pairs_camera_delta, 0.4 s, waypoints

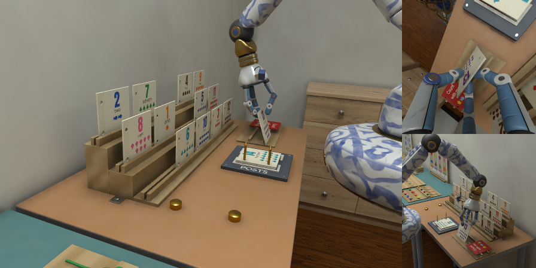R 189 -70 901, 27 95 18, -89 18 42, 20, tips 0 -20 146, 15 9 146, -15 9 146. Base. Camera 301, 5 -95 -31

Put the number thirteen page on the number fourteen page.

position x=-15 y=+12 z=+9 rotation rx=+0.3 ry=-0.1 rz=+0.3 grip=+15 thumb thumb_x=+0 thumb_y=-6 thumb_z=+0 index index_x=+7 index_y=+4 index_z=+0 middle middle_x=-7 middle_y=+4 middle_z=+0 | base forward=+0 left=+0 turn_left=+0.0
